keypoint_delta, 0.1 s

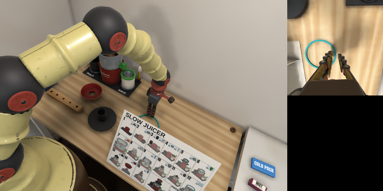R 126 848 573, -1 100 0, 48 1 88, 22. Base. Camera 904, 7 78 63, 100 -9 0

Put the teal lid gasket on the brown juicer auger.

R501510496500500498500500498 B500500500
